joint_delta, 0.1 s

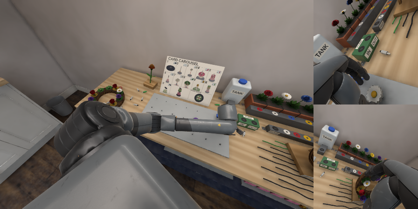R joints 30 79 2 127 74 -93 43, 520 -312 419, 0 0 -100, 100 0 0, 96, tips 17 -13 122, 29 106 123, 6 107 125, -18 107 121. L joints 35 14 -46 83 12 -67 41, 624 -21 65, 0 0 -100, -96 27 0, 48, tips 17 -14 123, 26 -79 125, 6 -79 125, -13 -40 66. Torso joints 718. Base. Head 45 50. Camera 105 54 649, 46 46 -76, 71 -71 0

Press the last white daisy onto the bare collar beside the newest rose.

Rt500500500 L495497496489494512503499t500500500i500500500r500500500 B500500500 E500500
